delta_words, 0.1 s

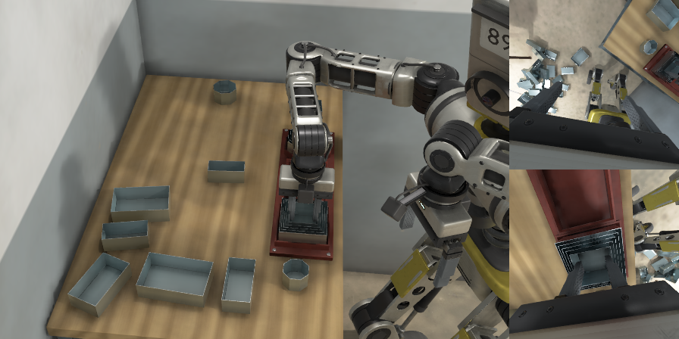R 113 1006 946, 0 100 -1, 100 0 -10, 39. L 268 762 642, 0 100 0, -26 0 97, 110. Base. Camera 1065, 0 68 73, 100 -1 0

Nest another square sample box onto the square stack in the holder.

R down 2 close 10 L right 0 B500500500
